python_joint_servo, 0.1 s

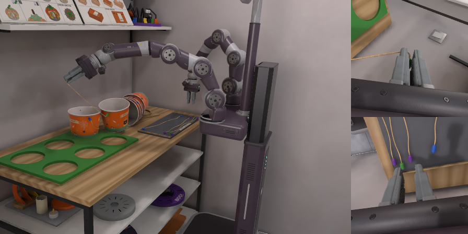R joints 16 -3 39 110 0 35 76, 344 -269 121, 0 0 -100, 100 -3 0, 22. L joints 26 26 32 41 -45 35 -28, 622 558 354, 51 69 -52, 21 49 85, 10. Torso joints 696. Base. Camera -362 1661 628, 37 -88 -29, -91 -40 6
right.servo_j([0.280, -0.058, 0.676, 1.914, 0.003, 0.610, 1.319])
right.gripper.move(0.022)
left.servo_j([0.447, 0.453, 0.556, 0.710, -0.792, 0.603, -0.484])
left.gripper.move(0.010)
torso.move(0.696)
base.move(0.000, 0.000, 0.000)

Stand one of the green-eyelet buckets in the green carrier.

right.servo_j([0.279, -0.057, 0.676, 1.914, 0.001, 0.611, 1.320])
left.servo_j([0.458, 0.488, 0.625, 0.672, -0.902, 0.582, -0.353])
left.gripper.move(0.000)
